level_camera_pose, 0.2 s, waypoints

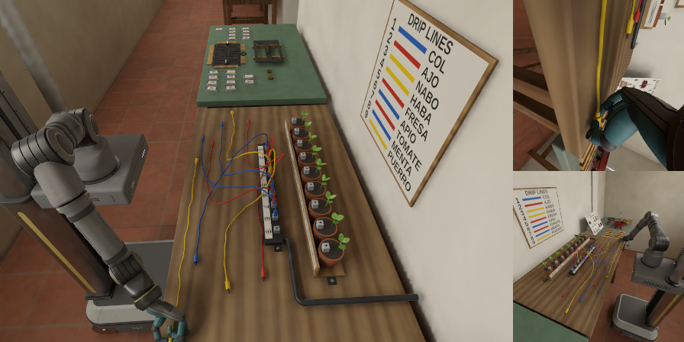R -210 790 206, 0 64 -77, 100 7 6, 3, tips 15 28 90, 15 49 91, 6 37 56. Base. Camera 1613, 0 70 71, 100 0 0
R448698301500564423600507506003t500500500i500500500m500500500 B500500500

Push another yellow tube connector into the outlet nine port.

R447693302500565424600507506000t501511495i502489494m500500498
